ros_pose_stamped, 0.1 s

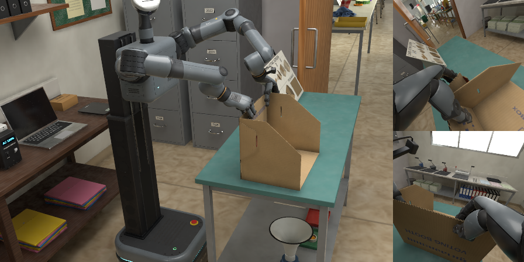R 548 -69 260, 12 47 -87, 99 -8 9, 0, tips 17 39 123, 24 52 125, 6 52 124, -13 53 121. L 579 165 235, 15 -15 -98, -14 -98 13, 86, tips 17 1 124, 29 -104 124, 6 -99 125, -17 -99 121. Base. Camera 1084 -1610 937, -41 81 -41, 90 43 -7
right_pose: {position: {x: 0.5478, y: -0.0687, z: 0.2598}, orientation: {x: -0.703, y: -0.665, z: -0.211, w: 0.135}}
right_gripper: {position: 0.0000}
right_thumb: {thumb_x: 0.0168, thumb_y: 0.0394, thumb_z: 0.1227}
right_index: {index_x: 0.0239, index_y: 0.0520, index_z: 0.1246}
right_middle: {middle_x: 0.0056, middle_y: 0.0524, middle_z: 0.1244}
right_ring: {ring_x: -0.0131, ring_y: 0.0528, ring_z: 0.1210}
left_pose: {position: {x: 0.5787, y: 0.1649, z: 0.2350}, orientation: {x: 0.992, y: -0.065, z: 0.082, w: 0.070}}
left_gripper: {position: 0.0858}
left_thumb: {thumb_x: 0.0167, thumb_y: 0.0012, thumb_z: 0.1238}
left_index: {index_x: 0.0288, index_y: -0.1037, index_z: 0.1243}
left_middle: {middle_x: 0.0056, middle_y: -0.0986, middle_z: 0.1246}
left_ring: {ring_x: -0.0173, ring_y: -0.0995, ring_z: 0.1212}
base: {forward: 0.0000, left: 0.0000, turn_left: 0.000}

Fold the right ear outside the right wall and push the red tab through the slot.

right_pose: {position: {x: 0.5486, y: -0.0686, z: 0.2476}, orientation: {x: -0.706, y: -0.664, z: -0.205, w: 0.139}}
right_thumb: {thumb_x: 0.0220, thumb_y: 0.0725, thumb_z: 0.1045}
right_index: {index_x: 0.0220, index_y: 0.0309, index_z: 0.1133}
right_middle: {middle_x: 0.0056, middle_y: 0.0407, middle_z: 0.1179}
right_ring: {ring_x: -0.0132, ring_y: 0.0478, ring_z: 0.1190}
left_pose: {position: {x: 0.5948, y: 0.1635, z: 0.2313}, orientation: {x: 0.994, y: -0.043, z: 0.081, w: 0.063}}
left_gripper: {position: 0.0799}
left_thumb: {thumb_x: 0.0167, thumb_y: -0.0028, thumb_z: 0.1238}
left_index: {index_x: 0.0284, index_y: -0.1032, index_z: 0.1250}
left_middle: {middle_x: 0.0056, middle_y: -0.0935, middle_z: 0.1245}
left_ring: {ring_x: -0.0173, ring_y: -0.0944, ring_z: 0.1212}
